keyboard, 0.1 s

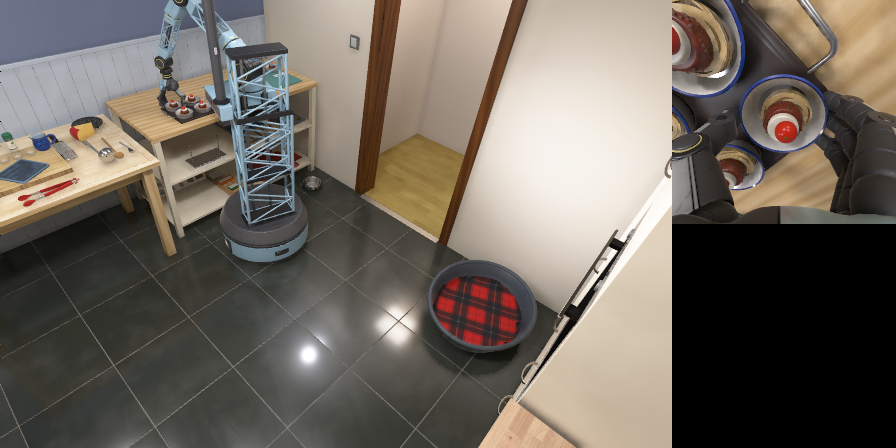R -1003 1222 2508, 0 100 -1, -100 0 7, 107, tips 0 -67 176, 30 55 178, 0 63 178, -30 54 178. Base. Camera 2085, 4 66 75, 100 -5 0

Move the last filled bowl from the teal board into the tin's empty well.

> x14 thumb 0 -5 -1 index 0 3 0 middle 0 2 0 ring 0 3 0
